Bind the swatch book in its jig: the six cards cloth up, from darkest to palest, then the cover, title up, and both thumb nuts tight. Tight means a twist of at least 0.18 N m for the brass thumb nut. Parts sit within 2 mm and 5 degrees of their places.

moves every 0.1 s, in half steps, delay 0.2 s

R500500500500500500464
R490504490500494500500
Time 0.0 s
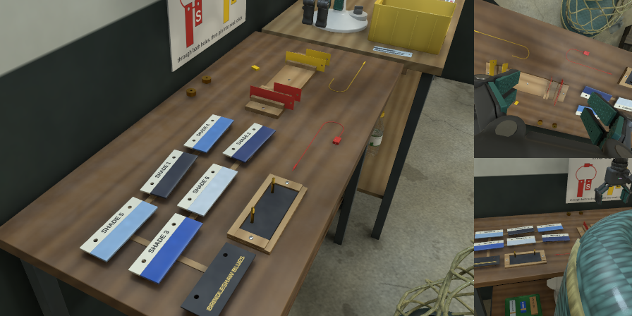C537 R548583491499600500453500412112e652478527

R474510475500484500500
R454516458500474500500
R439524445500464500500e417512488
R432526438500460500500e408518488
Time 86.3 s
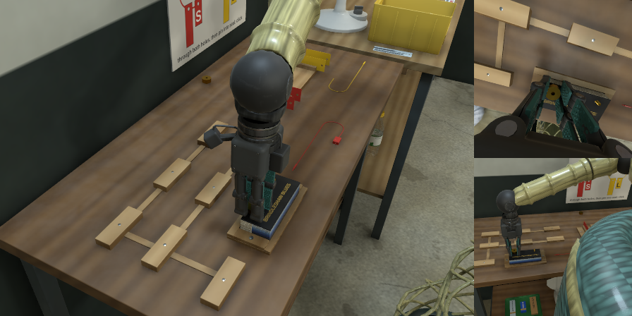C537 R507627387500600500563500577022e556534491

R500500500500602500500e502472484
R500500500500602500500e503476489
R500500500500604500500e503472486
R500500500500604500500e503468483
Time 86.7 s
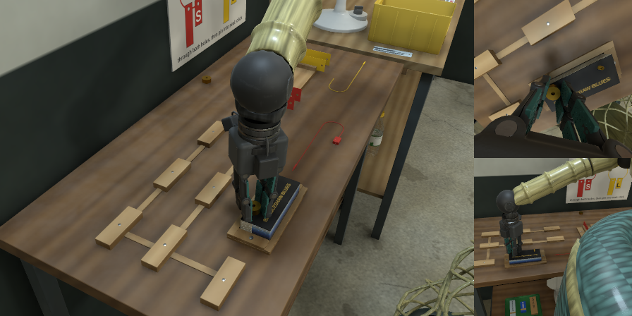C537 R507627387499600500599501511022e557528488

R500500500500604500500e505466482
R500500500500604500500e505466479
R500500500500606500500e505464476
R500500500501604499500e505462476
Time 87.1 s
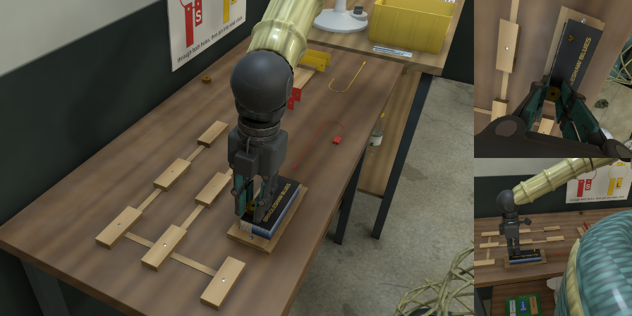C537 R507627387499600500577500436022e558520484

R500500500501604499500e505462470
R501500499500604500500e508460470
R501500499500604500500e509456466
R500500500500608500500e509454463
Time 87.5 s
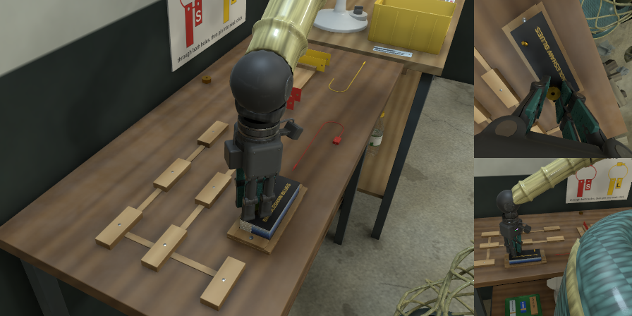C537 R507627387499600500509500400022e559512478

R500500500501612499500e509452458
R501500499501612499500e511452454
R501500499500612500500
R500500500500612500500e517450445
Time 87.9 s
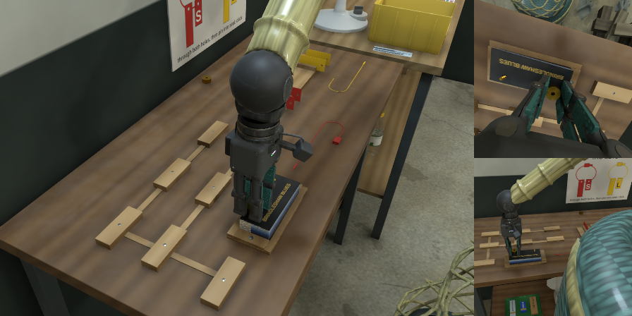C537 R507627387500600500432500426022e562502469

R501498501500614500500e517452442
R501498501500580500500
R501498499500534500500
R500498500
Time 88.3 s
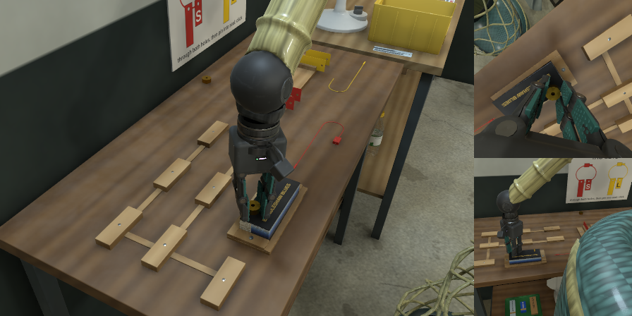C537 R507627387499600500400499493022e565492458

hold
hold
hold
hold
hold
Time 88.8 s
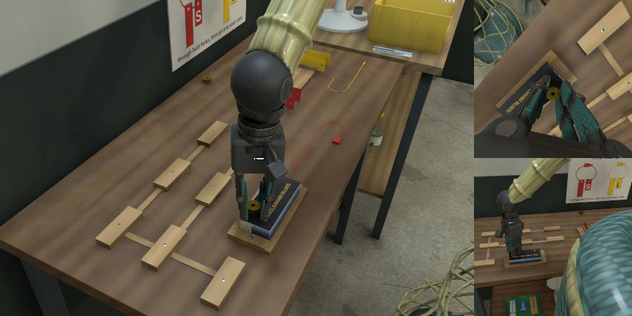C537 R507627387499600500400499496021e565491457

R501498499
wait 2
R500498500501528499500e505490482
R500498500501554499500
R501498499500540500500e508484476
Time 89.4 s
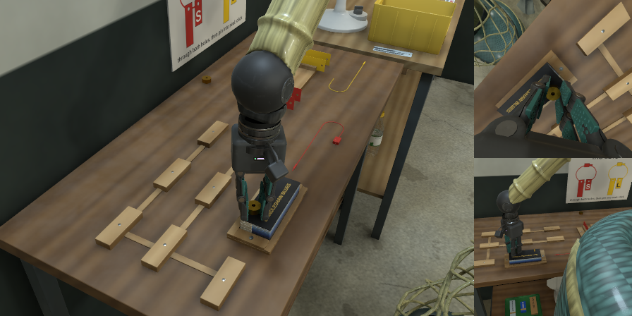C537 R507627387499600500400499498021e566490456

hold
R500500503500504500500
hold
hold
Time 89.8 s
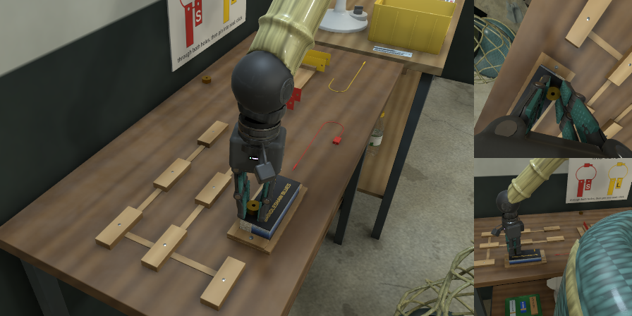C537 R507627387499600500402499521021e567488452

R501498499500500500523
hold
hold
R500500500
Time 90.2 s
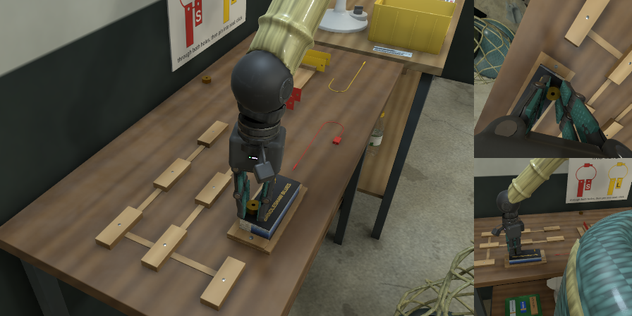C537 R507627387499600500402499521029e567488452

R499496501
R498478507500496500500
R498458518500488500500e518486533
R492462552501468501500e518498568
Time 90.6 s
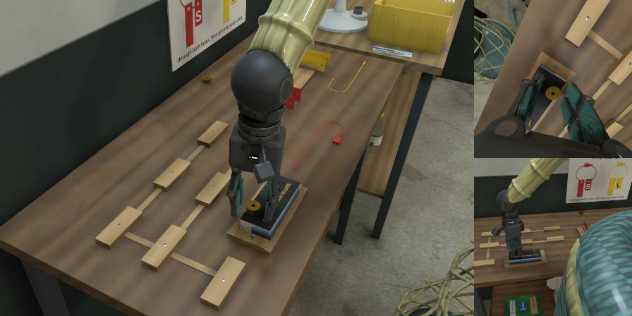C537 R507626387500600500402500521044e568487453

R486478586501446501500e516514598
R482492603501436501500e516526609
R481498604501436501500e518532608
R481500604504434501500e521536605
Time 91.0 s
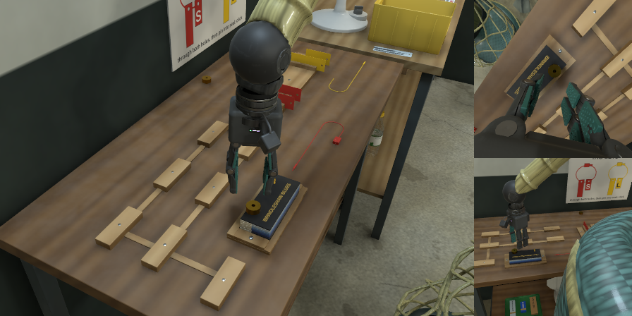C537 R505619398498600501400498498044e571488466

R481500607504434501500e525536598
R481500607504434501500e529536594
R481500604504434501500e531538587
R481500604504434501500e532538583
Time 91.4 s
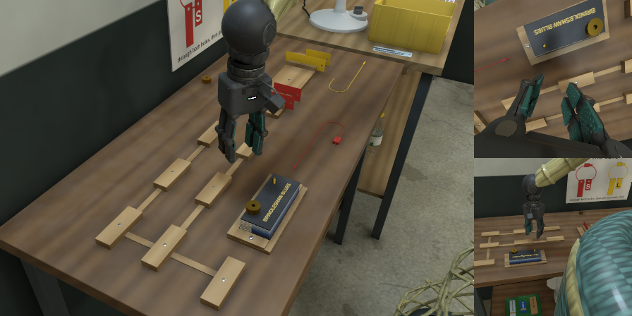C537 R500619424496600501417498445044e577497495

R481500604506434500500e534538576
R481500604506434500500e535538571
R482500603504434501500e537538567
R482498603504434501500e536534560
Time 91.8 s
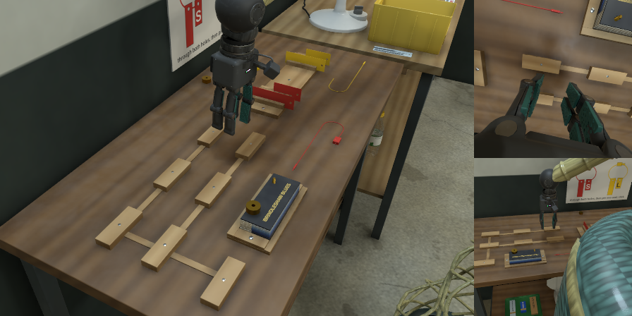C537 R497619445495600502449499414044e583504509

R481500604507434502500e536534554
R482500603507436502500e534536550
R481500604507434502500e532538547
R481498604508434500500e529536542
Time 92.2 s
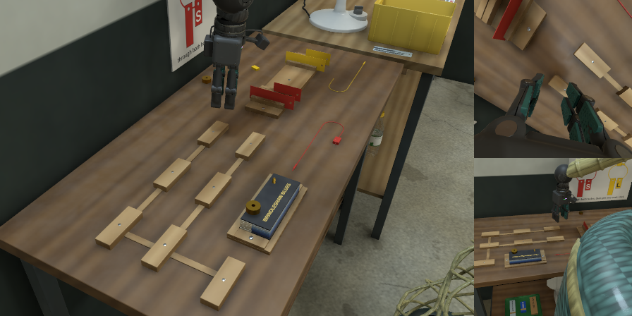C537 R493619468493600503497503400044e591512523

R480500603508436500500e528534537
R481500604508434500500e528534534
R482502606508434500500e525534532
R482504600508436500500e521534527
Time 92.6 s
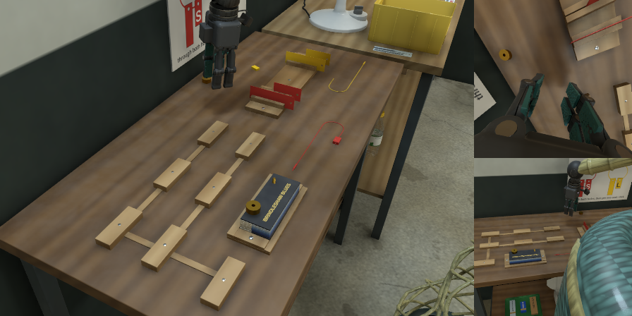C537 R488619495491600504551508414044e599523535

R483506592507442502500
R486514569506456500500
R492518544506472500500
R495512518503486500500
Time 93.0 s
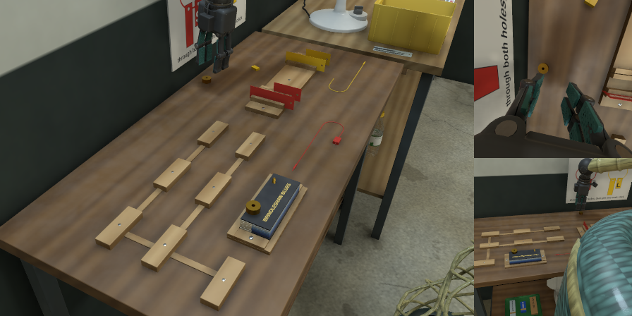C537 R485620514489599505581512443044e603528539

hold
hold
R500500497
hold
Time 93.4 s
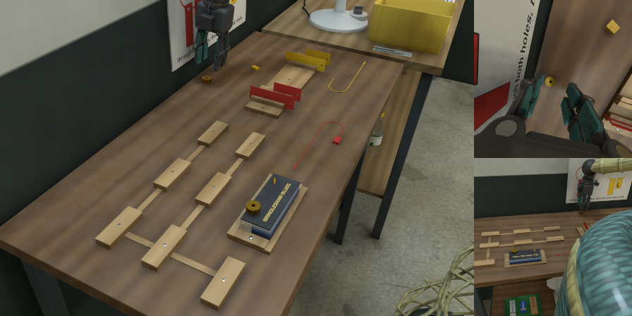C537 R484622520489599505588512454044e603531540

hold
hold
R500500497
hold
R499500499
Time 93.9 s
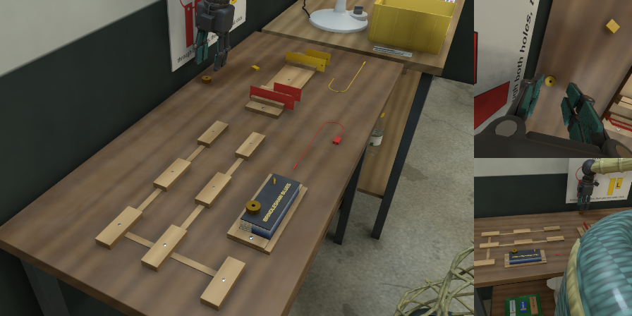C537 R484623520489599505588512454044e603531540

hold
hold
R499514501500500500497
R496530504
R493540504e489522500
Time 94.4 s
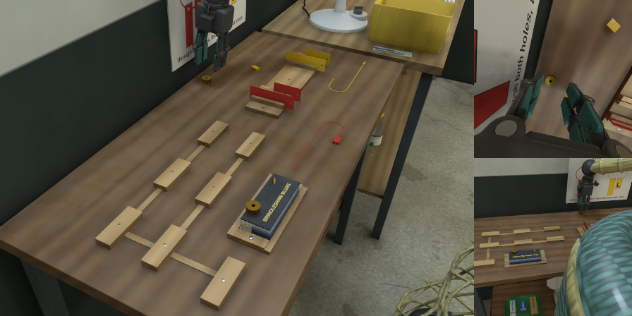C537 R483623520489599505588512454044e603531540

R491540503e489524500
R494538503e489524500
R497532500500500500500e492518500
R503520497497500494500e490516498
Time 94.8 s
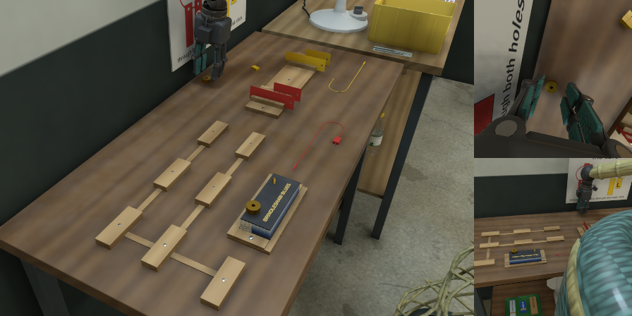C537 R482632521489599505588512454041e600535540

R507508496495500489500
R509504495493500487500
R509502495493500487500
hold
